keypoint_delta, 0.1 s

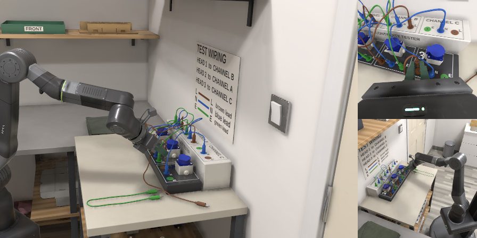R -36 537 1256, 61 65 44, 58 0 -81, 12. Base. Camera 636, 1 31 95, 100 -4 0

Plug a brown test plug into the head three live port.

R500504501507500490494500509 B500500500
